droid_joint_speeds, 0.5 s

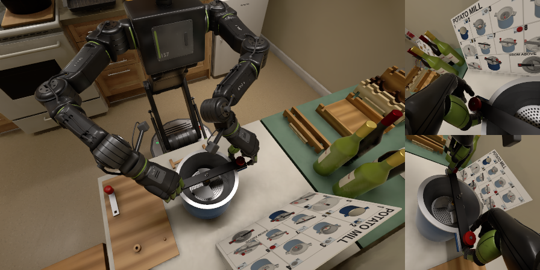R joints 86 43 -81 71 100 -60 -25, 613 -213 177, 0 0 -100, 65 76 0, 23, tips 15 21 124, 16 72 125, 7 44 74, -10 40 66, -22 39 59. L joints 92 0 -92 57 57 -99 103, 618 33 176, 0 -1 -100, -65 -76 0, 23, tips 15 -21 124, 15 -73 126, 6 -43 74, -10 -40 66, -22 -39 59. Torso joints 407. Base. Camera 849 -214 759, -53 24 -81, 41 91 0

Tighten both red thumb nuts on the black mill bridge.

[-0.03, -0.08, 0.09, -0.19, 0.16, -0.16, -0.44, 0.76, 0.000, 0.000, 0.000, 0.000, 0.000, 0.000, 0.000, 0.000, 0.000, 0.000, 0.000, 0.000, 0.000, 0.000, 0.000, -0.02, -0.14, 0.02, -0.26, 0.00, -0.12, 0.14, 0.77, 0.000, 0.000, 0.000, 0.000, 0.000, 0.000, 0.000, 0.000, 0.000, 0.000, 0.000, 0.000, 0.000, 0.000, 0.000, 0.000, 0.000, 0.000, 0.000]
